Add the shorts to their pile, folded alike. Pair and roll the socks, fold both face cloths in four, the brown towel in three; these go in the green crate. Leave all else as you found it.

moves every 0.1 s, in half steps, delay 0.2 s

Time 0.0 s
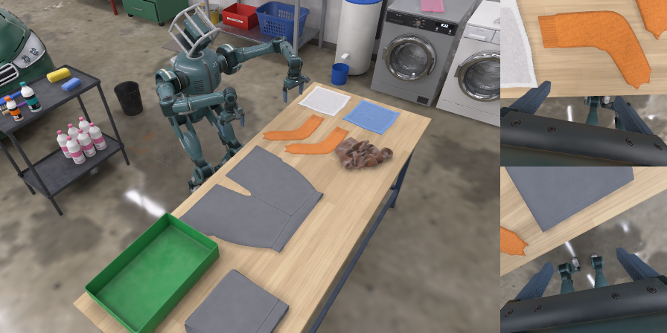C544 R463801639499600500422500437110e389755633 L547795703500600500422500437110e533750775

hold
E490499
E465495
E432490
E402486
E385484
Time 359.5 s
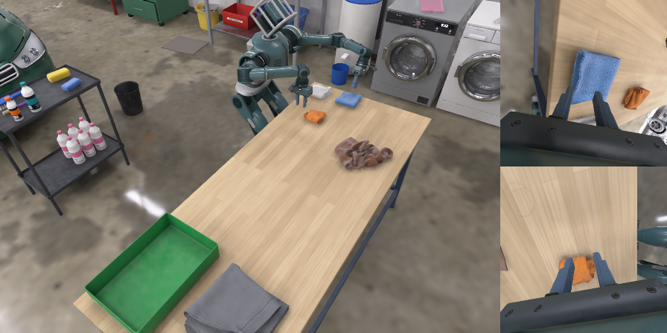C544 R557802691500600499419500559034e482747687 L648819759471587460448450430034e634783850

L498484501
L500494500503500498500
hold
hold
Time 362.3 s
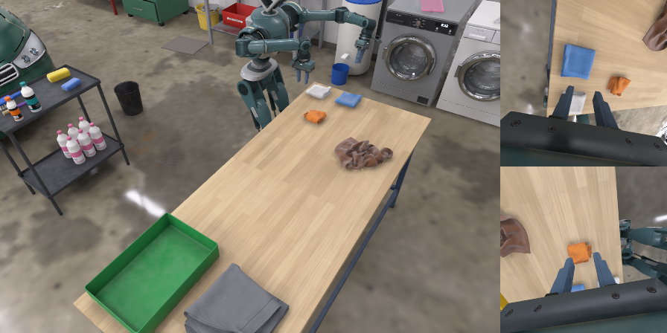C544 R557765691500600499419500559034e481709687 L648777760478593470445463425034e634740846

hold
B501497500
B502493500
B504489500
B505486500
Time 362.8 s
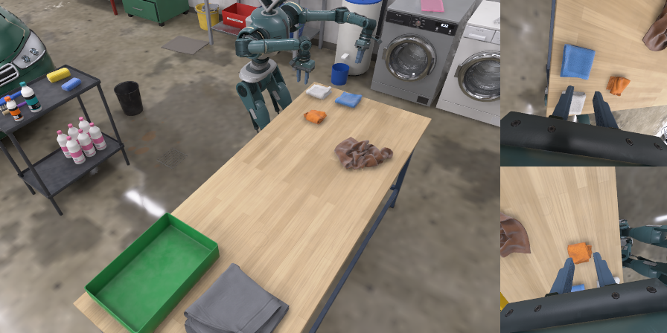C544 R557765691500600499419500559034e481709687 L648777759478593470445463425034e634740846

B507483500
B508479500
B508476500
B509473500
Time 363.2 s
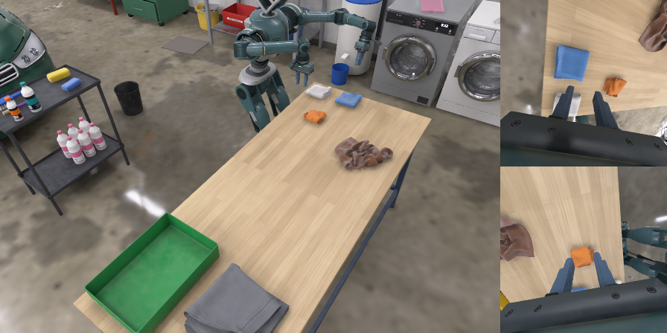C544 R555765684500600499419500559034e480709681 L646777753478593470445463425034e633740840

B511470500
B512469501
B512467501
B512465500
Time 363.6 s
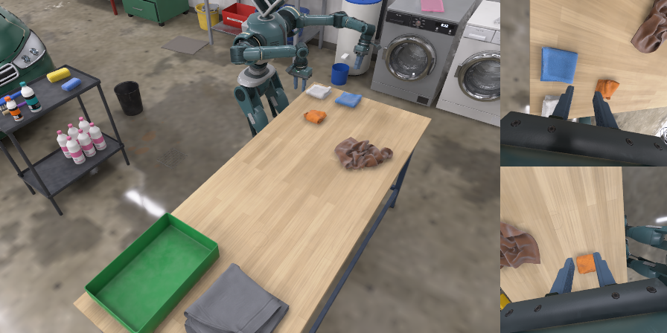C544 R551765672500600499419500559034e476709670 L642777740478593470445463425034e629740828

B513463500
B514462500
B514461500
B514461500
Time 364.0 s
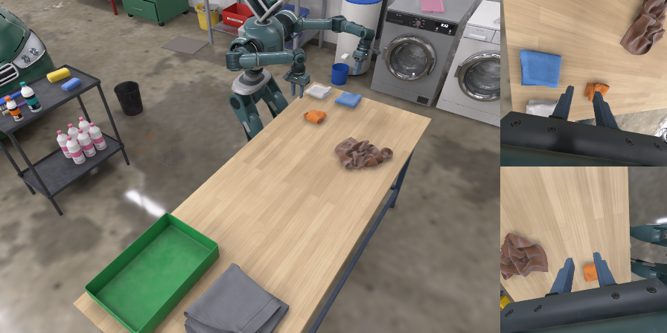C544 R546765656500600499419500559034e471709654 L637777725478593470445463425034e624740813

B513461501
B513462501
B514462500
B513464500
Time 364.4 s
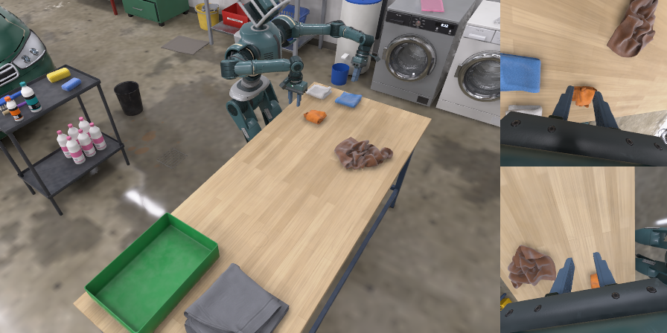C544 R541765639500600499419500559034e466709637 L632777708478593470445463425034e619740796

L500500500 B512465500
B512467500
B512469500
B511471500
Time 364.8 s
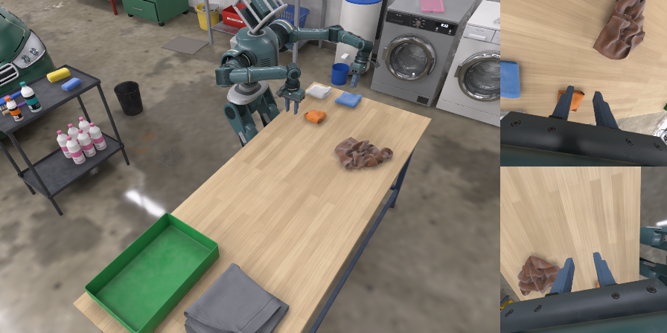C544 R536765623500600499419500559034e461709621 L627777692478593470445463425034e614740780

B509473500
B508476500
B507479501
B506483500
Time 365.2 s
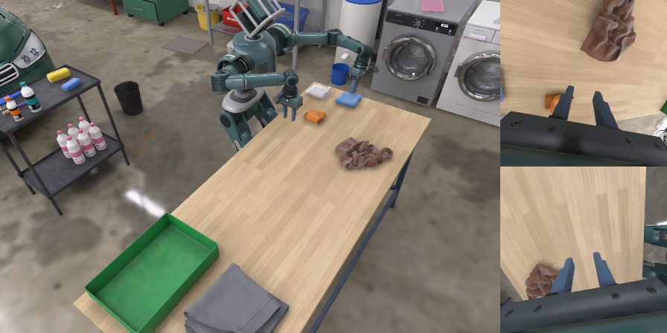C544 R532765611500600500419500559034e457709608 L623777679478593470445463425034e610740767

B505487500
B504490500
B502494500
hold
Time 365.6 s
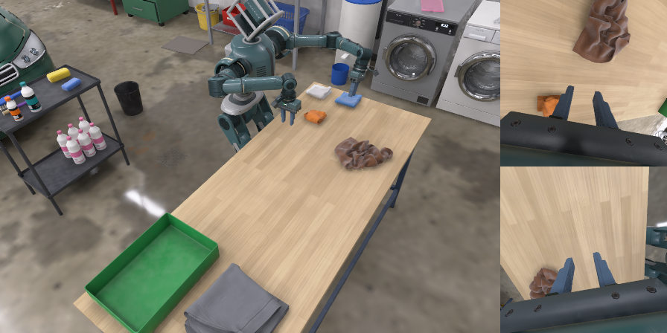C544 R530765604500600500419500559034e455709600 L621777672478593470445463425034e607740759

hold
hold
hold
hold
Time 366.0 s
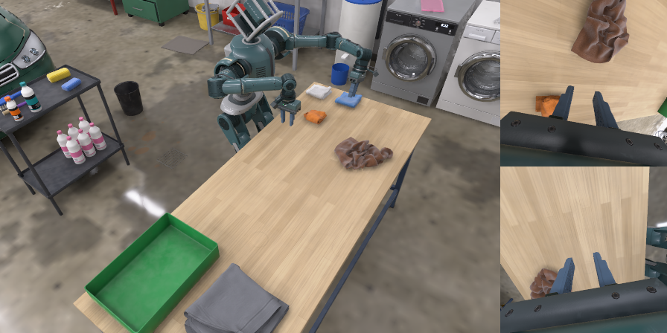C544 R530765603500600499419500559034e454709598 L620777672478593470445463425034e607740757

R510504503499494498500 L499504498500506497500
R520508507496490498503 L498510497502512496500
R526512508493488498500 L498514494502516493500
R527512510493486498500 L498514494502518493500
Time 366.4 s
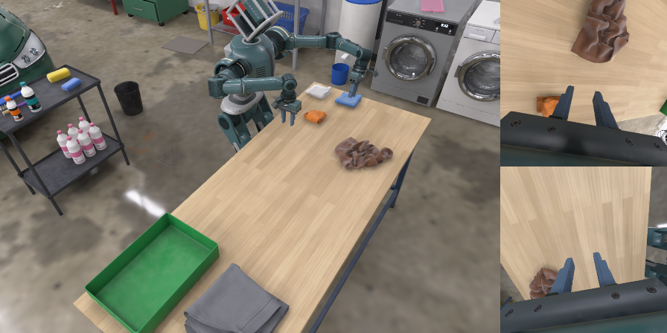C544 R531765603500600499417501556034e455709598 L620777671478593471443464427034e607740757

R527512510495484496500 L498514494504520492500
R532514509494482495500 L497516492504522492500
R534516509492480496500 L497518492503524490500
R536518511492480496500 L497520492503524490500
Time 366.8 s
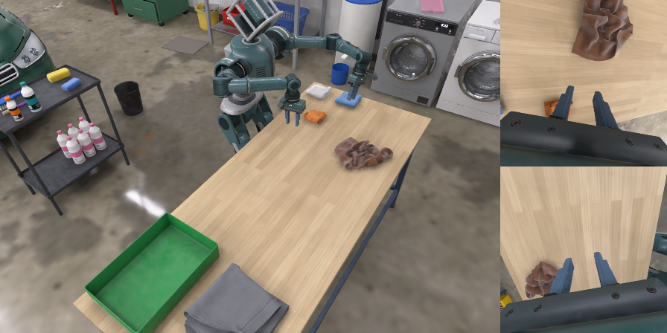C544 R537768605503600494412505547037e460708598 L620780670480595476431469435034e606740754

R537518510491480494500 L498520491503524490500
R539520508491478494500 L497520490504526489500
R542522509491476494500 L497522492504528489500
R543524510491476494500 L496524491504530489500
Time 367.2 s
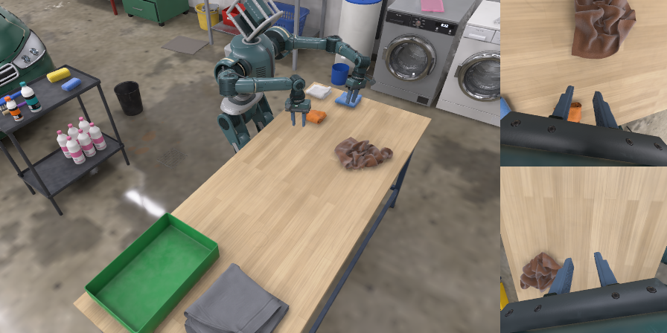C544 R545772607508599489406511532037e466708599 L619784668483597482418475448034e606741750

R543524510491476494500e534500505 L497524490503528488500
R544524509490476493500e535500506 L497524490505530486500
R546526508490474493500 L497526490505532486500
R546528508490474493500 L497526490505532486500
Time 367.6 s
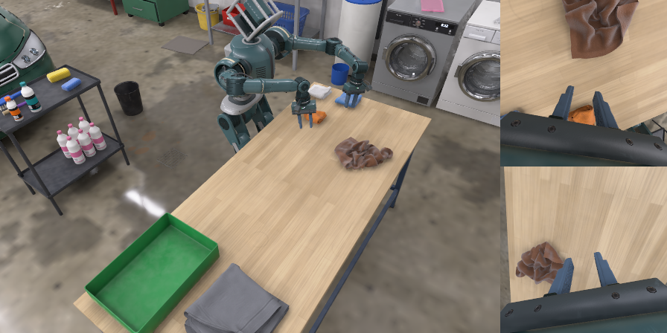C544 R556778610515597483402517511037e476709600 L618790666489599490406486469034e605742744

R546528508490474493500 L497528490505532486500
R546528508488472494503 L497528490505532486500
R548528507488472494500 L497526490504532489500e495498486
R548530507488472494500 L497526490504534489500
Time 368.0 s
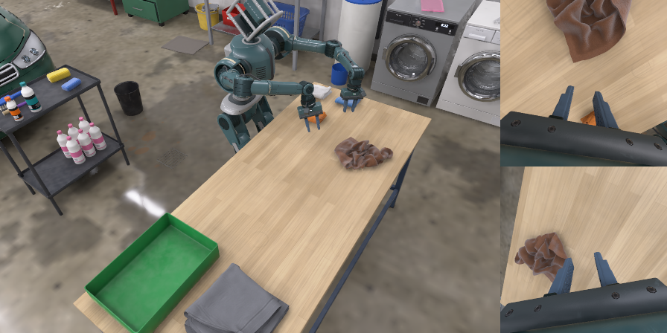C544 R564784611523595480403521492037e481711600 L618796664496600495401495490034e604743741

R546530505486474495500 L499526488503534490500
R546532505485476496500 L497530490502532493500
R546532505483476498500 L498530491501532494500
R545532504482476499500 L497528490499532496500
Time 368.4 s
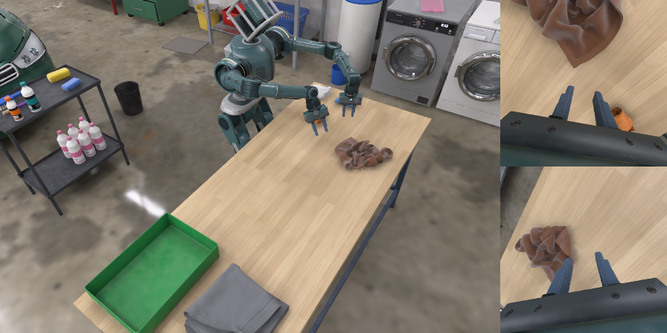C544 R575790613530592476407523471040e489714602 L617801662502600498401503515034e603744737

R544532502482478499500e542510519 L498526491500530497500
R543530500483478498503 L500526490502530499500
R541530502483478498500 L500526490500530500500
R540532500483480498500 L498526491499528498500
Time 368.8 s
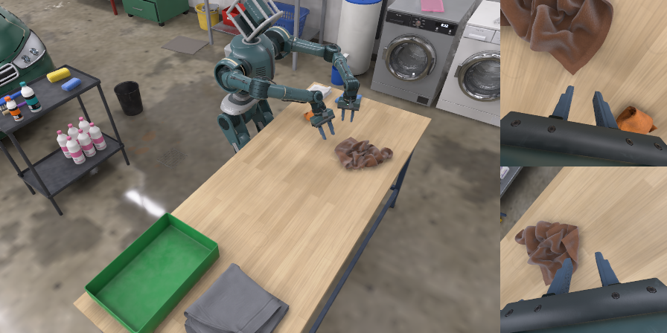C544 R585798614537588470415518450041e501718607 L617808659504600498409505541034e601747734

R537530500484480499500 L500524493500526497500
R537530500484480499500 L498524491500526497500
R534528499484482499500 L498524491500524497500
R534528499486482498500 L500522493499524498500
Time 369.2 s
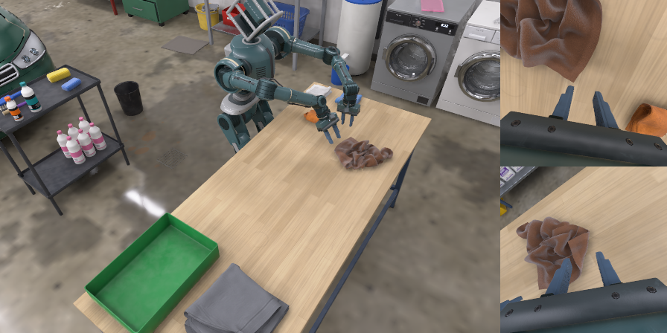C544 R593804614542584466423513437043e506721609 L617813658505600497418506557034e601749733

R532524499487484500500e521528512 L500520493500522500500
R528524497489486498500e514536505 L500518493502520499500
R526524498489486498500e512532506 L498518494500520497500
R524522499489486498500e514526509 L499518496499518498500
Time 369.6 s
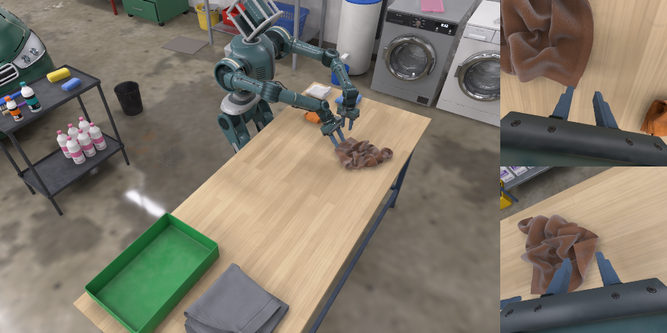C544 R600810614547580463432506427043e512727612 L617817656505600497429506570034e600751731

R522518499490488500500 L500516497500516500500
R519516498493490500500 L499514496500514500500
R512510499
R502504499499498498500 L502502499499502498500
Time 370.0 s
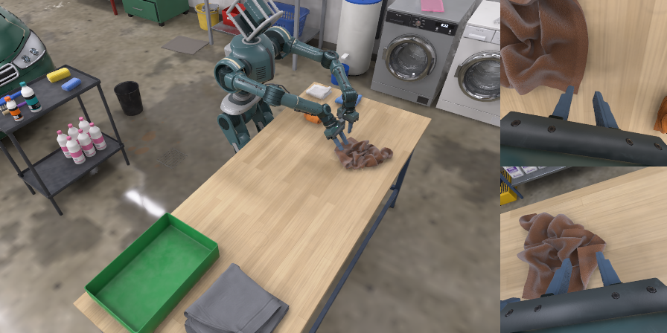C544 R605815613551577462439501420043e515733614 L617821655505600496439506579034e599753730

R500500500
hold
R502500499500500500497
R504506492501500502497 L504504499
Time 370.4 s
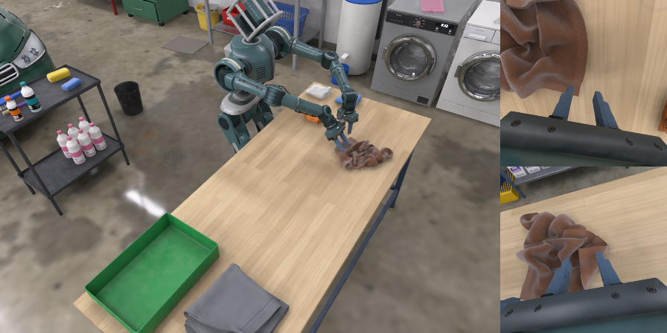C544 R606815613552577462441500419043e515734615 L617822655506600495441507580034e598754730

R508514487504500505496 L508510497
R511522482505502506500 L511516494
R514524479506502508495 L512518493501500502500
R514528482506500508500 L511522494
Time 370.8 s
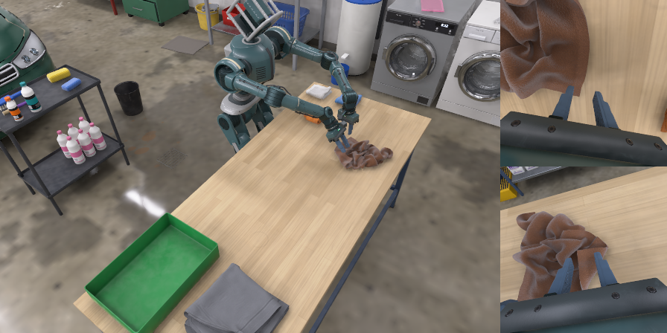C544 R607817611550578463441500420037e516735615 L618823654506600495441507580034e598754729

R511530484506500508500 L509524496
R506530488 L506522495
R506528491502500503500 L506522495
R505528494 L502522496
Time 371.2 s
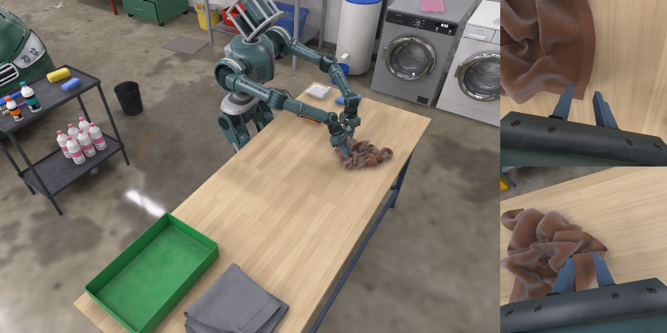C544 R610824607545583466440500420032e519741618 L620828653505600496441506580034e596757726

R502526496 L500520497
R502522496 L502516499
R502518499501500502500 L502514499
R500510500
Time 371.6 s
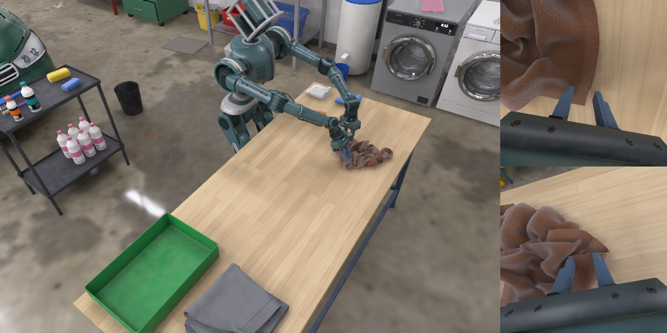C544 R610829606544584467440500420032e520746620 L621832653505600496441506580034e594759724

R500504500500500500500
R500500500
hold
L500500500
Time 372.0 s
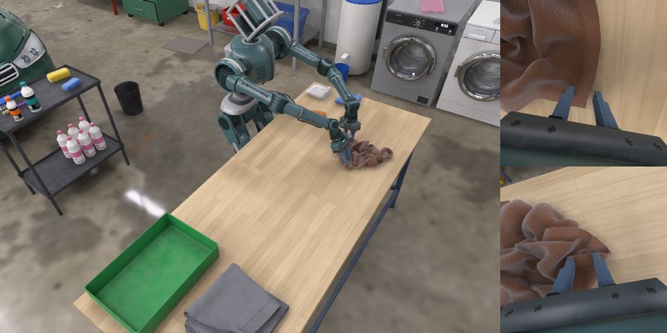C544 R611831606544584467440500420032e521748621 L621834652505600496441506580034e593760723

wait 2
R500502500
R500506500
R500506500
R500506500
R500504500
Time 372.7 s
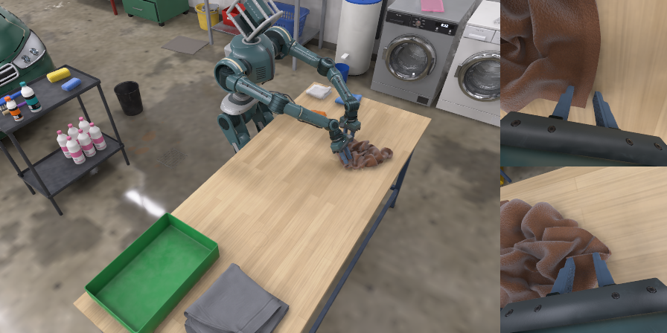C544 R611832606544584467440500420032e521749621 L621834652505600496441506580034e593760723

R500504500
R500504500
R500506500
hold
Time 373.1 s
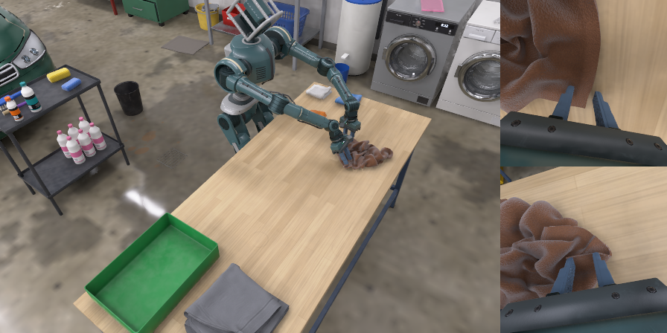C544 R611833606544584467440500420032e521750622 L621834652505600496441506580034e593760723

R500504500
hold
hold
hold
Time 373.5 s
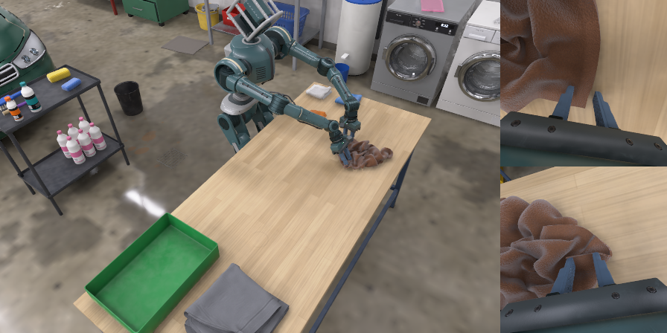C544 R611834606544584467440500420032e521750622 L621834652505600496441506580034e593760723

hold
hold
R500504500
hold
R500504500
hold
hold
R500504500
hold
hold
R500504500500500500494
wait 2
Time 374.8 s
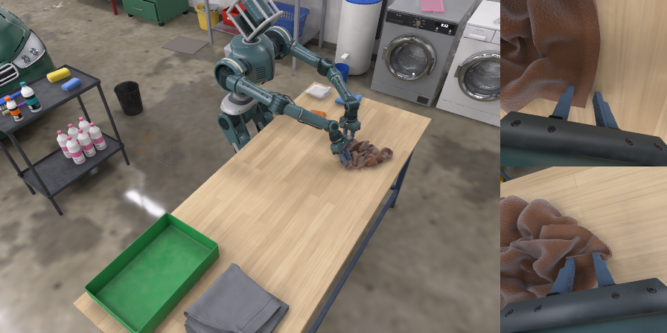C544 R611834606544584467440500420032e521750622 L621834652505600496441507580034e593760723

hold
R500506500501500502495
hold
R500504500500500500500
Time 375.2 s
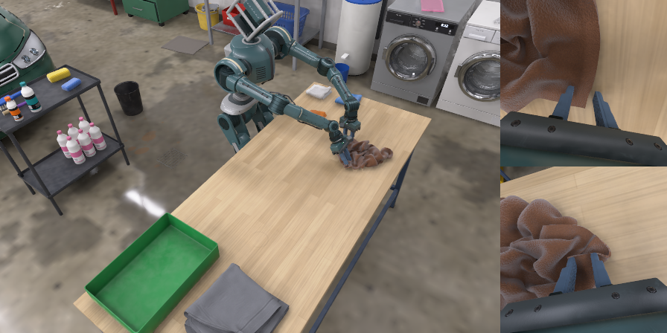C544 R611834606544584467440500420026e521750622 L621834652505600496441507580034e593760723

hold
R499506498500500500494
hold
hold
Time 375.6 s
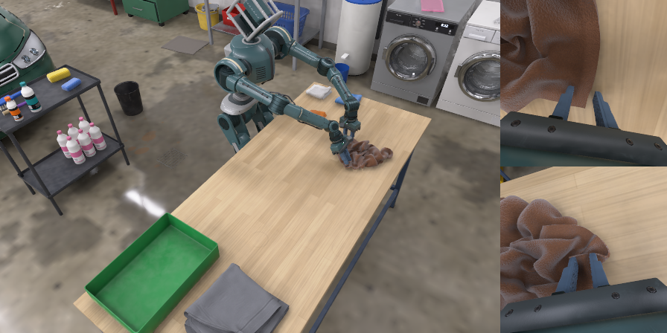C544 R611834606544584467440500420022e521751622 L621834652505600496441507580034e593760723

R498504501
R498506501501500502495
hold
hold
hold
